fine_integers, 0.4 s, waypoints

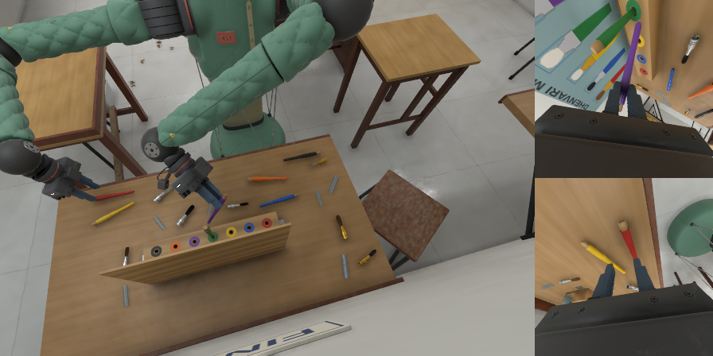R 581 -577 78, 11 29 -95, -99 15 -7, 33. L 752 -188 165, 66 50 -57, -75 47 -46, 14. Base. Camera 1032 -122 807, -44 11 -89, 25 97 0
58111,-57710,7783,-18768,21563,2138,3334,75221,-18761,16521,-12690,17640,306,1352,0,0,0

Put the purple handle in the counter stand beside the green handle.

56822,-60054,5840,-20517,20900,2950,3334,76631,-23964,16787,-9326,18234,1672,0,3,3,1
